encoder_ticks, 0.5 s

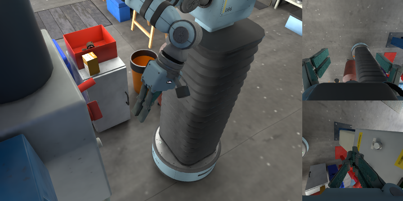R joints -9 117 111 -96 84 18, 316 -539 1223, 0 -51 -86, 12 -86 50, 0. L joints 105 0 3 0 -107 0, 553 211 1274, 0 0 -100, 0 -100 0, 120. Torso joints 491. Camera 664 -722 1707, -57 35 -74, 51 86 2
1941,3380,3305,951,2999,2257,0,3238,2047,2079,2047,827,2048,120,491

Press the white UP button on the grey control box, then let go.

1732,3448,3248,789,2955,2480,0,3238,2048,2079,2048,826,2048,120,491
